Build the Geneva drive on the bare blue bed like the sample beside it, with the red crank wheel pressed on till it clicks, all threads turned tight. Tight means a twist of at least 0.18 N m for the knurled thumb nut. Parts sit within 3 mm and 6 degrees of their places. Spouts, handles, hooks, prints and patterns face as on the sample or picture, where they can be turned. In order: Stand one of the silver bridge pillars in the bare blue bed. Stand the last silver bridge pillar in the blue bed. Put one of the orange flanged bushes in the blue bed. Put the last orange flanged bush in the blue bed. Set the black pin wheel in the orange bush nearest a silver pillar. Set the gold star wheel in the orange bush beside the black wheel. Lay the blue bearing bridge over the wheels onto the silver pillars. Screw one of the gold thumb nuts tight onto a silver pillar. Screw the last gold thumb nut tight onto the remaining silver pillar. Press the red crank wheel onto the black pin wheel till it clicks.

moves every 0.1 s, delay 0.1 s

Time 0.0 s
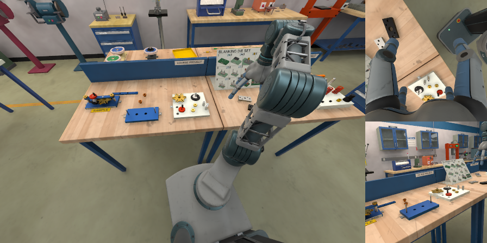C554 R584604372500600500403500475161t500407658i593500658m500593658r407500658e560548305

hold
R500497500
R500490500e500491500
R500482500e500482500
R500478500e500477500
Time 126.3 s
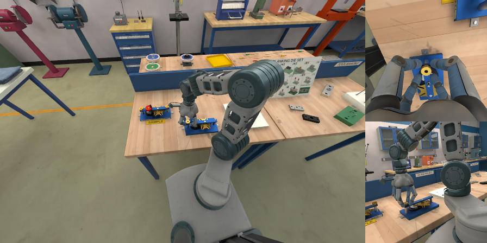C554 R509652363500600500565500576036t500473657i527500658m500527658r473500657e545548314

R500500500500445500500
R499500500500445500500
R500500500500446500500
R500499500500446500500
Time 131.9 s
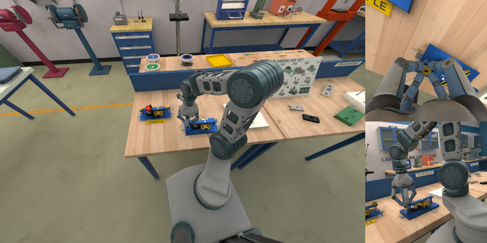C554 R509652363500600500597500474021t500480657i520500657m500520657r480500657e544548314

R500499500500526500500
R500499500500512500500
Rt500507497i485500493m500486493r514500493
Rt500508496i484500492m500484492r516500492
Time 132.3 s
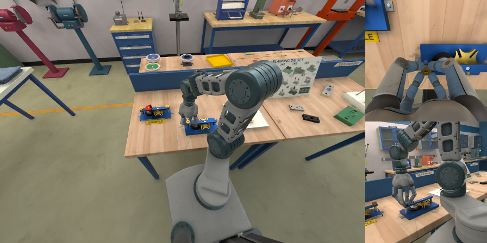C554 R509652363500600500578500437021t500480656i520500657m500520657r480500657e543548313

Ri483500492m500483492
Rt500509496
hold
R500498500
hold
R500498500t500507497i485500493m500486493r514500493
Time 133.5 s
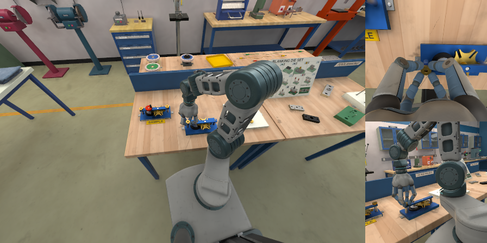C554 R509652363500600500580500441023t500479657i521500658m500521658r479500658e543548313

R500499500500473500500t500495500i505500500m500505500r495500500
R500500500500461500500t500496500
R500500500500453500500i504500500m500504500
R500500500500449500500r498500500e507501503
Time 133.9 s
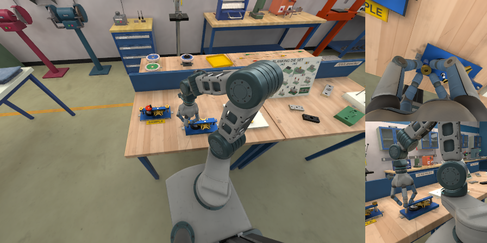C554 R509652363500600500599500483032t500474657i525500658m500525658r475500658e544548313

R500500499500448500500t500499501
R501500499500448501500
R500500500500448501500
R500500501500448500500
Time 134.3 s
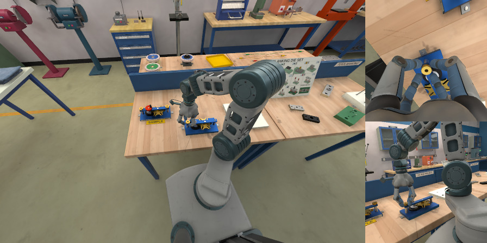C554 R509652363500600500583500556035t500473658i527500658m500527658r473500658e546548314

R500500500500448500500
R500500500500449500500
R500500500500449500500
R500500500500448500500
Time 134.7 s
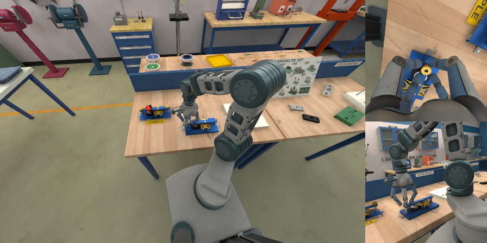C554 R509652363500600500520500598035t500473658i527500658m500527658r473500658e546549315

R500500500500448500500
R500500500500448500500
R500500500500448500500
R500500500500448500500
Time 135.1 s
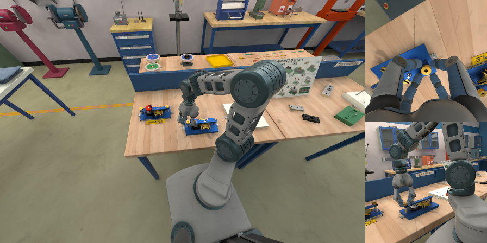C554 R509652363500600500446500584035t500473658i527500658m500527658r473500658e547549315

R500500500500448500500
R500500500500449500500
R500499500500449500500
R500499500500448500500
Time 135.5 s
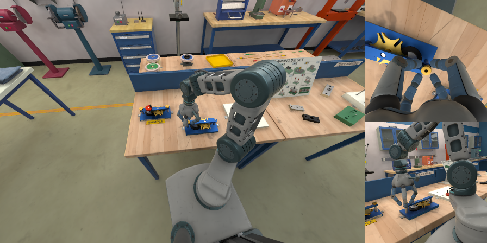C554 R509652363500600500403500523035t500473658i527500658m500527658r473500658e547549315

R500500500500449500500
R500501500500458500500
R500500500500469500500
R500499500501483500500
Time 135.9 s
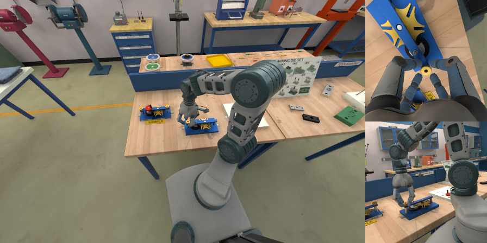C554 R509652363500600499410500457035t500473658i527500658m500527658r473500658e547549315

R500500500501494500500
hold
R500500500
Rt500506500i494500500m500494500r506500500
R500500500500502500500
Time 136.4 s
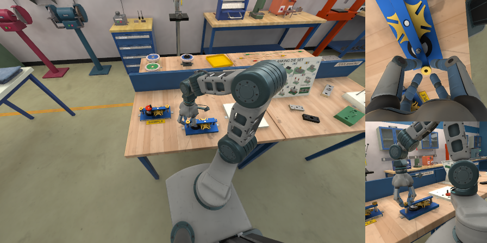C554 R509652363500600500414500448035t500473658i527500658m500527658r473500658e548549315

R500500500500505500500t500506500i494500500
R500500500500512500500t500506500i494500500m500494500r506500500
R500500500500520500500t500501500i494500500m500494500r506500500
R500500500499534500500t500503498i495500498m500496498r504500498
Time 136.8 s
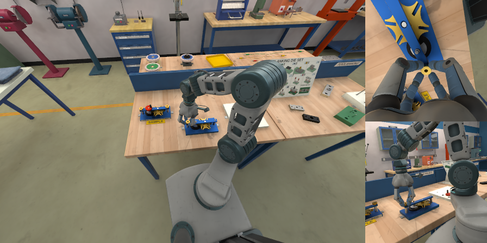C554 R509652363500600500410500456023t500479658i521500658m500522658r479500658e548549315

R500500500499546500500t500507496i489500494m500490495r510500495
R500501500500551500500t500512494i483500490m500485491r516500491
R500500500500552500500t500512494i482500490m500483491r517500491e502501500
R500499500500553500500
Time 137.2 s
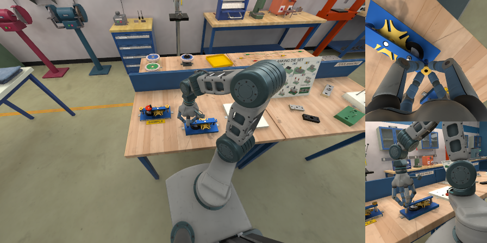C554 R509652363500600500401500516021t500480657i520500658m500520658r480500658e547549315

R500499500500553500500
R500499500500553500500t500511495
R500499500500553500500
R500499500500553500500
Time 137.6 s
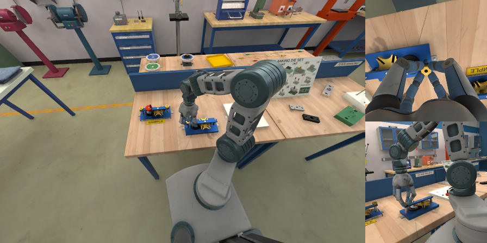C554 R509652363500600500441500581020t500481657i520500658m500520657r480500658e547549315

R500499500500551500500
R500499500500539500500
R500500500500488500500
hold
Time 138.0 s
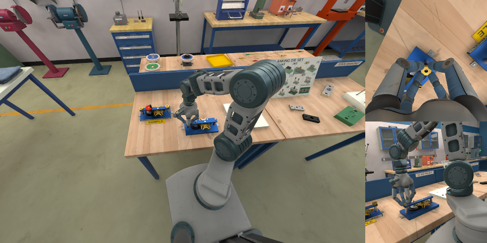C554 R509652363500600500506500600020t500481657i519500657m500520657r480500657e546549315

hold
hold
hold
R500500500500504500500t500512494i480500489m500480489r520500489
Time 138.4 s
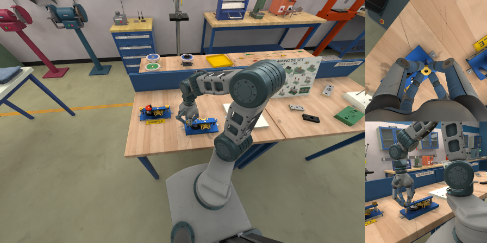C554 R509652363500600500483500599021t500481657i519500657m500520657r480500658e546549315

R500500500500508500500t500516492i475500485m500474485r526500485
R500500500500513500500t500517491i474500484m500473484r527500484
R500500500500516500500
R500500500500516500500
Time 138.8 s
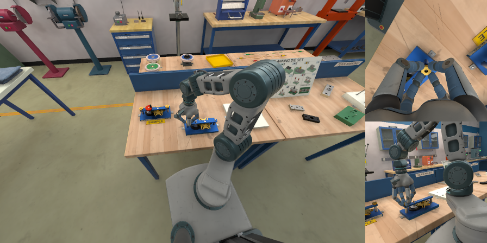C554 R509652363500600500497500600019t500481657i519500657m500520657r481500657e546549315

R500500500500516500500i474500485
R500500500500515500500
R500500500500514500500
R500500500500513500500
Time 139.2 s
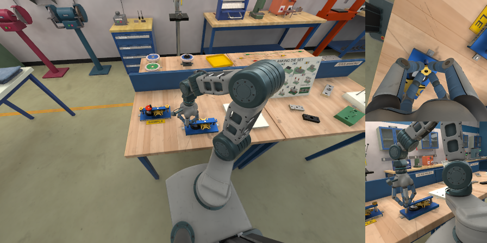C554 R509652363500600500518500598019t500481657i519500657m500519657r481500657e546548315

R500500500500511500500
R500500500500510500500
R500500500500509500500
R500500500500508500500
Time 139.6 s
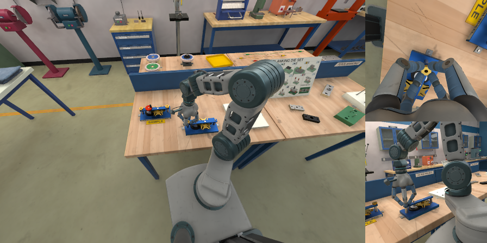C554 R509652363500600500532500595019t500481657i519500657m500519657r481500657e545548314

R500500500500506500500
R501500500500505500500
hold
hold
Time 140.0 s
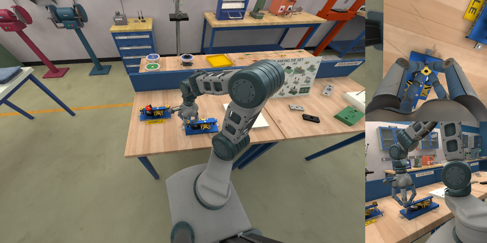C554 R509652363500600500538500593019t500481657i519500657m500519657r481500657e545548314

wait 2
R500499500t500508496i487500493m500486493r514500493
Rt500499500i499500500m500499500r499500500
R500498500t500498500i502500500m500502500r498500500
R500497500t500496500i504500500m500504500r496500500
R501492500t500492500i508500500m500508500r492500500
R503486500t500492500i508500500m500508500
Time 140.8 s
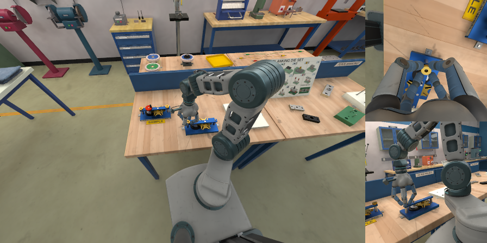C554 R509651363500600500539500592025t500479657i522500658m500522658r478500657e546548314

R513480501500499500500t500495500i506500500m500505500
R526477502500496500500
R540485503500493500500
R549496504499491500500
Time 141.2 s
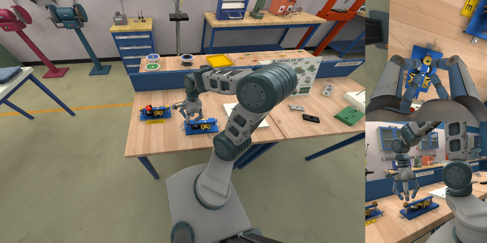C554 R515644364500600500536500593039t500471657i529500658m500529658r471500658e551548309

R553502505499490500500
R554504505500490500500
R554504505500490499500
R553504505500490499500
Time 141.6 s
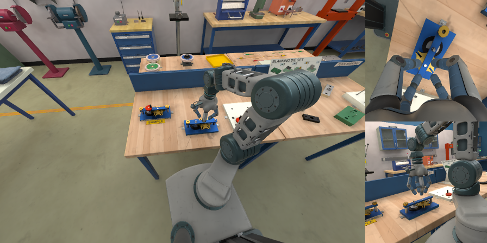C554 R536643366499600500523500597039t500471657i529500658m500529657r471500658e558548304

R553504505500489499500e516501498
R553504504501489500500e516501501
R554504504501490500500e514501503
R553504505500490499500e514502506
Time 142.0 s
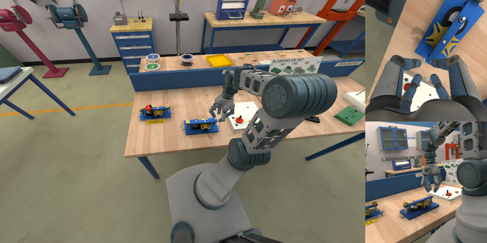C554 R559645368499600500507500600039t500471657i529500658m500529657r471500658e564548303

R553504505500490499500
R553504505500490499500
R553504505500490499500
R553504505500490500500
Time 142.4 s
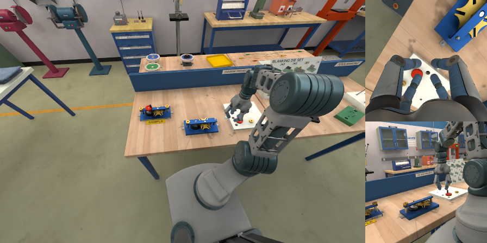C554 R583647370499600499492500600039t500471657i529500658m500529657r471500658e571550306

R553504505501490500500
R551504504501490499500
R543505504501491499500
R534507503500493499500
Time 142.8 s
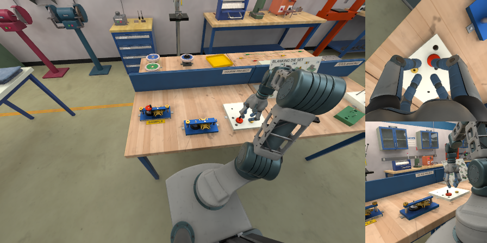C554 R605648372499600500477500597039t500471657i529500658m500529657r471500658e580553312

R521508503500496499500
R511508502
R505505501
R502503500
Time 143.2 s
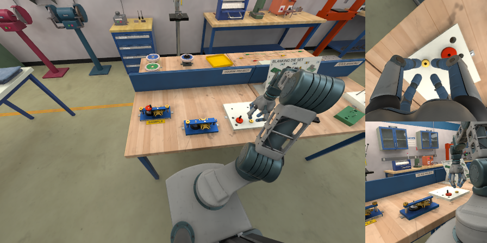C554 R616652373499600499471500596039t500471657i529500658m500529657r471500658e585556315

hold
hold
hold
hold
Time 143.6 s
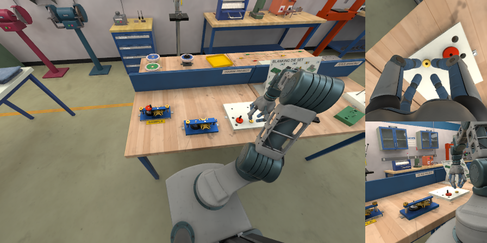C554 R616653373500600500471500596039t500471657i529500658m500529657r471500658e585556316

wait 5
R499501500
hold
hold
hold
R500503500500494500500
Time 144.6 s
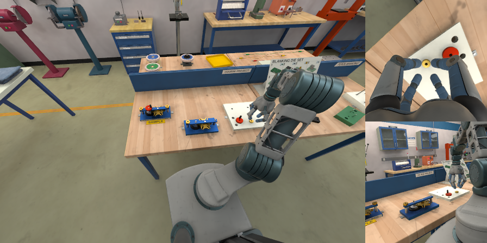C554 R616653373500600500471500596039t500471657i529500658m500529657r471500658e585556316

R500506500500489500500
R500508500500485500500
R500509501500484500500
R500510500500485500500
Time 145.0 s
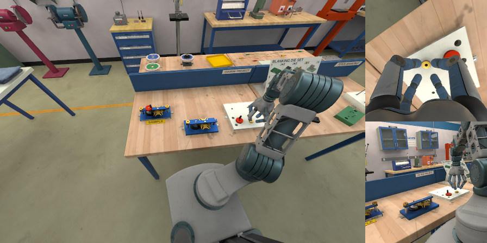C554 R616655373500600500458500591039t500471657i529500658m500529657r471500658e586557316

R500511500500487500500
R499511500501492500500
R499511500
R500509500500500500500
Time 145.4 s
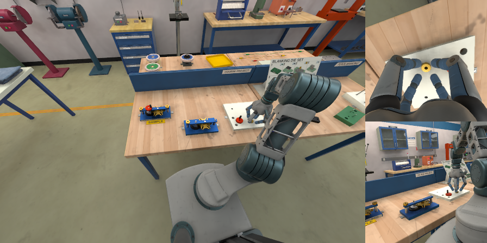C554 R616660373500600500442500581039t500471657i529500658m500529657r471500658e587558318

R500506500
R500503500
R500502500
hold
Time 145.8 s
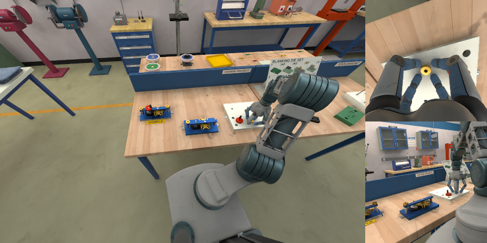C554 R616663373500600500442500581039t500471657i529500658m500529657r471500658e588559319

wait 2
Rt500504500i495500500m500495500r505500500
hold
Ri495500500m500495500r505500500
Rt500504500i495500500m500495500r505500500
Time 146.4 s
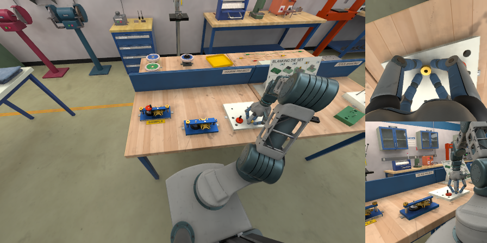C554 R616663373500600500442500581033t500474657i526500658m500526658r474500658e588559319

Rt500504501i495500500m500495500r505500500
Rt500504500i495500500m500495500r505500500
Rt500505500i495500500m500495500r505500500
Rt500503499i495500498m500495498r505500498
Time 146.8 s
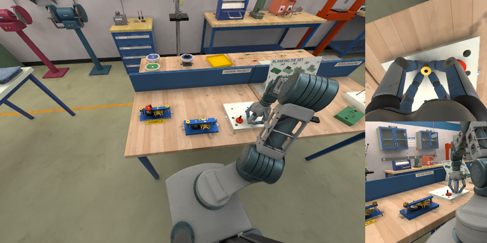C554 R616663373500600500442500581024t500478658i522500658m500521658r479500658e588559319

Rt500508496i487500493m500487493r513500493
Rt500513493i479500488m500479488r521500488
R500498500t500514492i478500487m500478487r522500487
R500493500i479500488
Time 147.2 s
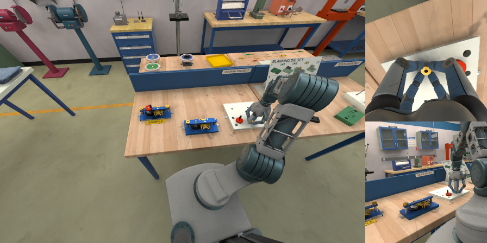C554 R616663373500600500442500581020t500480657i520500657m500519657r481500657e588559319

R497486500m500479488r521500488
R492479499500498500500
R484476499500488500500
R474479498500473500500e488492484
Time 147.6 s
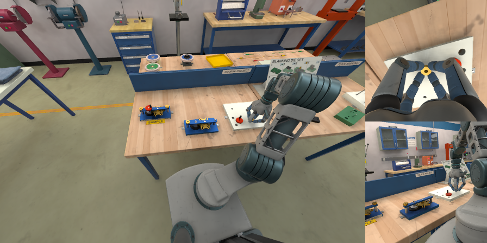C554 R614657373500600500441500581020t500480656i519500657m500519657r481500657e586557317

R467485498500462500500
R463491497500458500500
R461494498500458500500
R461496497499458500500
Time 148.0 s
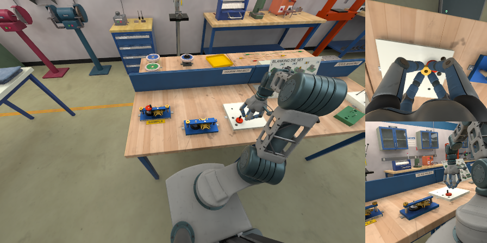C554 R601651372500600500410500543020t500480656i519500657m500519657r481500657e580553311

R462496497499458500500
R461496497500458501500
R461496498500458501500
R461496497500458500500
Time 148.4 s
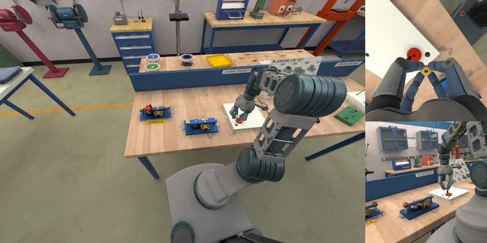C554 R585649370500600500402500481020t500480656i519500657m500519657r481500657e574551307

R461496497500458500500
R462495497500459500500
R463496498499460500500
R464498498499462501500
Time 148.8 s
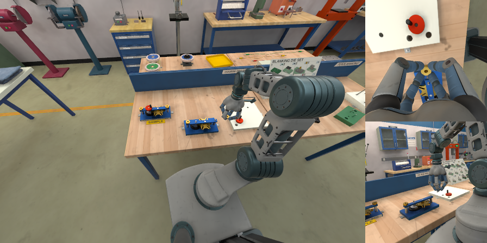C554 R568647369501600501431501427020t500480656i519500657m500519657r481500657e570550304

R469500498500467501500
R478502498500476500500
R486504499500486500500
R492505500500494501500
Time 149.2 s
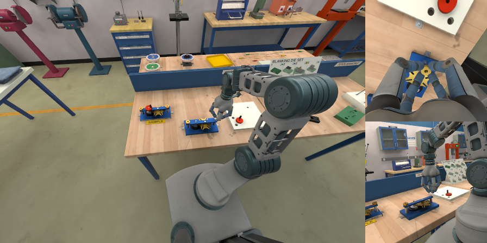C554 R555647368500600500473500404020t500480656i519500657m500519657r481500657e566550305

R497504499t500512494
R499503499
R500502500
hold
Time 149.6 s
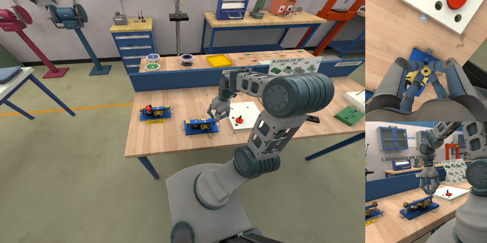C554 R553649368500600500479500402020t500480656i519500657m500519657r481500657e566550306

hold
hold
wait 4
R499502500
R499503500500500499500
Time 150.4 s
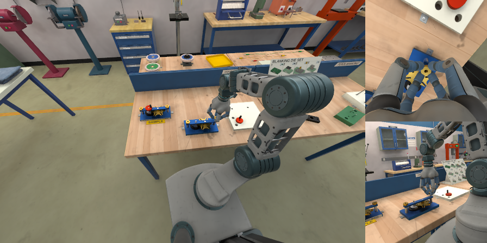C554 R553649368500600500478500402020t500480656i519500657m500519657r481500657e566550306

R499504500
R500505500
R500505500
R500503500500503500500
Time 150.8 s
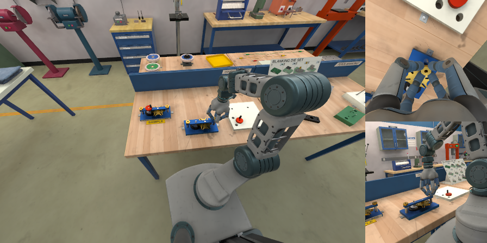C554 R553651368500600500478500402020t500480656i519500657m500519657r481500657e565550307

R500502500500517500500
R500502500500532500500
R500502500500544500500e502502500
R500502500500551500500
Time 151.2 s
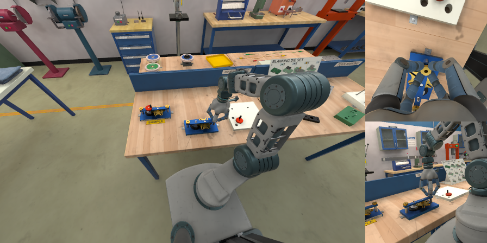C554 R553651368500600500449500414020t500480656i520500657m500519657r481500657e565550307

R501501500500553500500
R500502500500554500500
R500502500500554500500
R501502500500554500500
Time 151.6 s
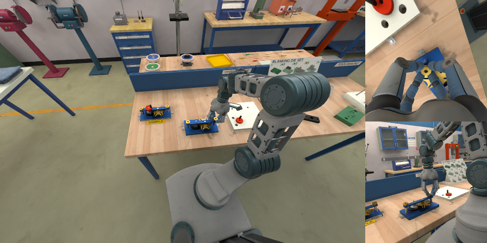C554 R553651368500600500403500475020t500480656i519500657m500519657r481500657e566550307

R500502500500554500500
R500502499500554500500
R500502499500554500500
R500502499499554500500
